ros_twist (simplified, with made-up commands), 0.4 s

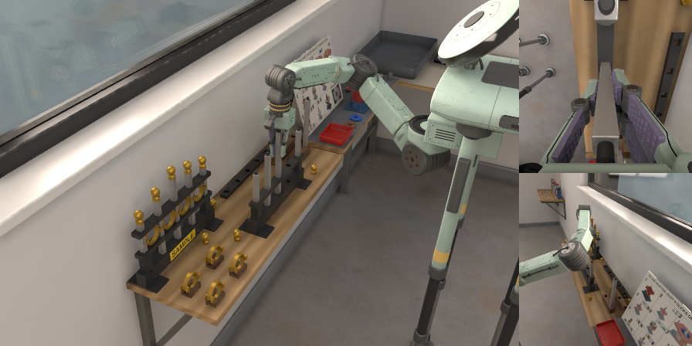R 647 174 212, 0 0 -100, 100 0 0, 15. Base. Camera 5 1522 1096, 39 -74 -55, -88 -47 0

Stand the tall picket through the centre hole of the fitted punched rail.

twist: {linear: {x: 0.000, y: 0.000, z: -0.040}, angular: {x: 0.00, y: 0.00, z: 0.00}}
gripper: {position: 0.000}
cmd_vel: {linear: {x: 0.000, y: 0.000}, angular: {z: 0.000}}
